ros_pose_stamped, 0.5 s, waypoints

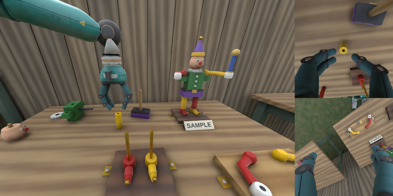R 517 -339 1222, 0 0 -100, 0 100 0, 126, tips 0 -75 146, 12 74 147, -12 74 147. L 453 290 888, -1 0 -100, 30 -95 0, 36, tips 0 27 145, 12 -26 147, -12 -26 147. Base. Head 25 22. Camera 192 39 1058, 84 39 -38, 42 -91 0
right_pose: {position: {x: 0.5173, y: -0.3386, z: 1.2217}, orientation: {x: 0.000, y: 1.000, z: -0.001, w: 0.001}}
right_gripper: {position: 0.1261}
right_thumb: {thumb_x: 0.0000, thumb_y: -0.0749, thumb_z: 0.1456}
right_index: {index_x: 0.0115, index_y: 0.0736, index_z: 0.1467}
right_middle: {middle_x: -0.0115, middle_y: 0.0736, middle_z: 0.1467}
left_pose: {position: {x: 0.4525, y: 0.2897, z: 0.8882}, orientation: {x: 0.988, y: 0.152, z: -0.005, w: 0.000}}
left_gripper: {position: 0.0356}
left_thumb: {thumb_x: 0.0000, thumb_y: 0.0269, thumb_z: 0.1450}
left_index: {index_x: 0.0115, index_y: -0.0256, index_z: 0.1465}
left_middle: {middle_x: -0.0115, middle_y: -0.0259, middle_z: 0.1468}
base: {forward: 0.0000, left: 0.0000, turn_left: 0.000}
head: {pan: 0.436, tilt: 0.387}

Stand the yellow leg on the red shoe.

right_pose: {position: {x: 0.5170, y: -0.3388, z: 1.2220}, orientation: {x: 0.000, y: 1.000, z: -0.001, w: 0.001}}
left_pose: {position: {x: 0.4530, y: 0.2900, z: 0.8458}, orientation: {x: 0.988, y: 0.152, z: -0.003, w: 0.000}}
left_gripper: {position: 0.0355}
left_thumb: {thumb_x: 0.0000, thumb_y: 0.0270, thumb_z: 0.1450}
left_index: {index_x: 0.0115, index_y: -0.0265, index_z: 0.1465}
left_middle: {middle_x: -0.0115, middle_y: -0.0254, middle_z: 0.1469}
head: {pan: 0.434, tilt: 0.387}
